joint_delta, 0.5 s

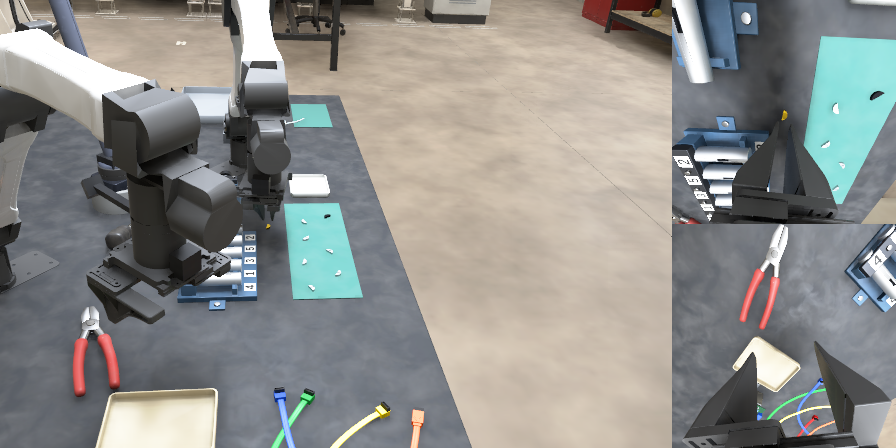R joints -1 31 67 88 88 0, 400 -297 121, -9 4 -100, 1 100 4, 75. L joints 44 20 102 59 90 -16, 288 96 32, 0 0 -100, 86 51 0, 14. Camera 926 -707 588, -46 74 -49, 84 55 5

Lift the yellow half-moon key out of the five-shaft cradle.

L497512528463500500500
